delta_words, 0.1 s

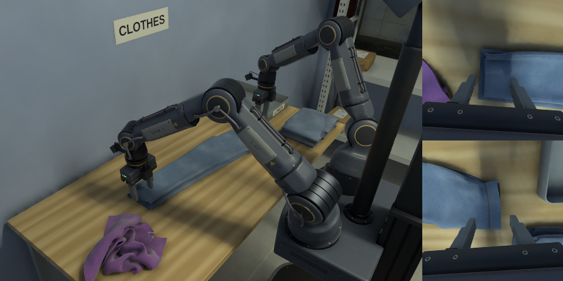R 233 751 1355, -5 100 -7, 59 8 80, 59. L -197 803 920, 5 100 7, 60 -8 80, 59. Base. Camera 842, 2 55 84, 100 -3 0

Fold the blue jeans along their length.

R right 0 L left 1 down 9 tipaway 0 B500500500
